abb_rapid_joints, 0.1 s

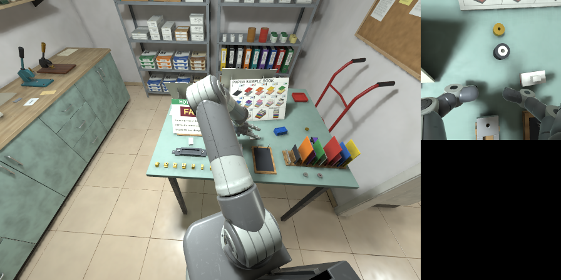R joints -4 56 -37 99 51 24 44, 639 -306 47, 24 -28 -93, -46 -87 15, 38, tips 0 -32 158, 30 125 156, 0 29 160, -30 125 156. Torso joints 860. Base. Head -20 50. Camera 12 130 865, 60 -22 -77, -34 -94 0
MoveAbsJ [-4.0,55.9,-37.3,99.0,50.7,24.4,44.1], vmax, fine, tool0;
g_MoveTo 38.0;
Set_thumb [0.0,-32.0,157.8];
Set_index [30.3,125.2,156.4];
Set_middle [0.0,29.3,159.8];
Set_ring [-30.3,125.2,156.4];
Set_torso [860.3];
Set_base [0.0,0.0,0.0];
Set_head [-20.0,49.9];

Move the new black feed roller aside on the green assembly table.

MoveAbsJ [0.7,55.3,-33.3,96.9,50.5,23.7,38.0], vmax, fine, tool0;
g_MoveTo 37.9;
Set_thumb [0.0,-32.3,157.4];
Set_index [30.3,125.5,156.8];
Set_middle [0.0,29.4,159.7];
Set_ring [-30.3,125.5,156.8];
Set_head [-19.9,49.9];
